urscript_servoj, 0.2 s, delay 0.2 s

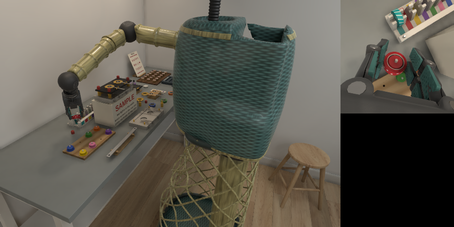R joints 96 1 71 94 -103 -88 -45, 690 200 982, 31 -27 -91, -66 -75 0, 44. Torso joints 753. Base. Camera -202 945 1575, 36 -79 -49, -91 -42 2
servoj([1.6783, 0.0164, 1.2464, 1.6355, -1.7898, -1.5335, -0.7786])
rq_move(155)
set_torso([0.753])
set_base([0.000, 0.000, 0.0000])

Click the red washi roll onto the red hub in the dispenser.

servoj([1.6160, 0.1277, 1.3433, 1.5833, -1.6581, -1.4724, -0.7654])
rq_move(185)
set_torso([0.749])
set_base([0.000, 0.000, 0.0001])
